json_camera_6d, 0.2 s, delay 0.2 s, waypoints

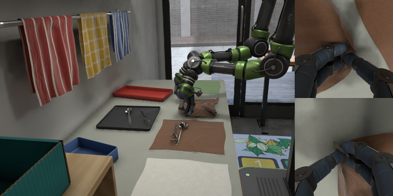R 201 3 1458, 6 94 33, 98 0 -17, 0, tips 0 -6 146, 12 5 147, -12 5 147. L 193 73 1260, 7 94 33, -75 27 -60, 0, tips 0 6 146, 12 -4 148, -12 -5 147. Base. Camera 515, -6 -94 -33
{"right": {"position": [0.201, 0.003, 1.458], "rotation": [0.161, -0.338, 0.927, 0.985, -0.004, -0.173], "gripper": 0.000, "thumb": [0.000, -0.006, 0.146], "index": [0.012, 0.005, 0.147], "middle": [-0.012, 0.005, 0.147]}, "left": {"position": [0.193, 0.073, 1.260], "rotation": [0.656, 0.206, -0.726, -0.751, 0.265, -0.604], "gripper": 0.000, "thumb": [0.000, 0.006, 0.146], "index": [0.012, -0.004, 0.148], "middle": [-0.012, -0.005, 0.147]}, "base": [0.000, 0.000, 0.000]}

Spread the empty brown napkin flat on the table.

{"right": {"position": [0.199, -0.016, 1.454], "rotation": [0.159, -0.337, 0.928, 0.985, -0.007, -0.171], "gripper": 0.000, "thumb": [0.000, 0.011, 0.137], "index": [0.012, -0.009, 0.141], "middle": [-0.012, -0.009, 0.140]}, "left": {"position": [0.187, 0.055, 1.256], "rotation": [0.575, 0.253, -0.778, -0.817, 0.216, -0.534], "gripper": 0.000, "thumb": [0.000, -0.012, 0.136], "index": [0.012, 0.012, 0.140], "middle": [-0.012, 0.011, 0.140]}, "base": [0.000, 0.000, 0.000]}
